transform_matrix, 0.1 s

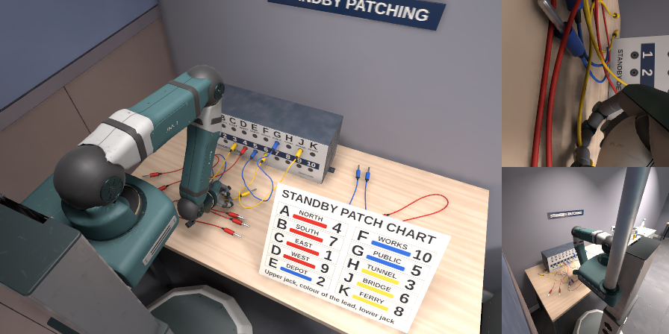R 421 -53 6, 41 -53 -74, 82 58 4, 0, tips 18 35 106, 21 49 107, 6 44 64. Base. Camera -150 -433 963, 58 30 -76, 42 -91 -5
matrix: -0.410 0.816 0.408 0.421 0.621 0.577 -0.531 -0.053 -0.668 0.036 -0.743 0.006; gripper: 0.000; thumb: 0.018 0.035 0.106; index: 0.021 0.049 0.107; middle: 0.006 0.044 0.064
base: 0.000 0.000 0.000

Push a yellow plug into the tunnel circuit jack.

matrix: -0.431 0.795 0.426 0.413 0.606 0.605 -0.516 -0.038 -0.668 0.036 -0.743 0.006; thumb: 0.018 0.039 0.104; index: 0.021 0.045 0.104
